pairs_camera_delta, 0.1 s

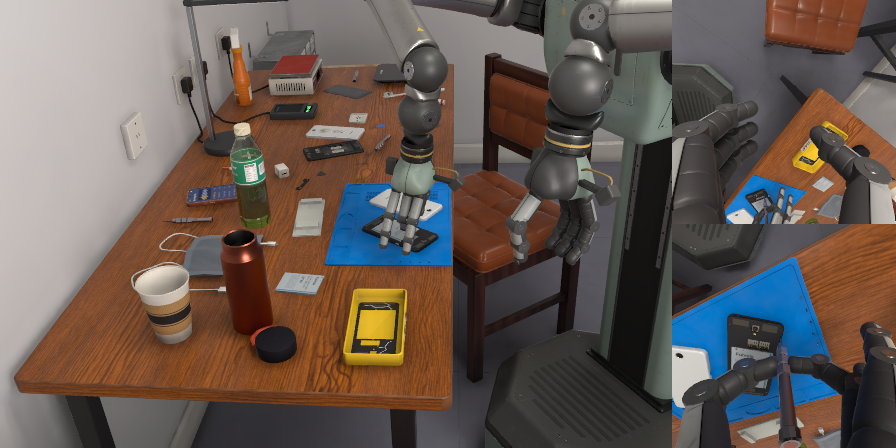R 146 1 1398, 0 85 53, -46 47 -75, 5, tips 0 -13 129, 23 81 144, 0 10 131, -23 81 144. L 289 35 1012, -8 90 42, -91 10 -40, 52, tips 0 36 145, 23 -34 146, 0 -34 146, -23 -34 146. Base. Camera 770, -8 -87 -49

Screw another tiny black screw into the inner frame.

R: position x=+2 y=+0 z=-1 rotation rx=-2.3 ry=-25.4 rz=-14.7 grip=-5 thumb thumb_x=+0 thumb_y=+22 thumb_z=-17 index index_x=+0 index_y=+1 index_z=+0 middle middle_x=+0 middle_y=-33 middle_z=-31 ring ring_x=+0 ring_y=+1 ring_z=+0 | L: position x=+0 y=+0 z=+0 grip=-1 thumb thumb_x=+0 thumb_y=+0 thumb_z=+0 index index_x=+0 index_y=+0 index_z=+0 middle middle_x=+0 middle_y=+0 middle_z=+0 ring ring_x=+0 ring_y=+0 ring_z=+0 | base forward=+0 left=+0 turn_left=+0.0
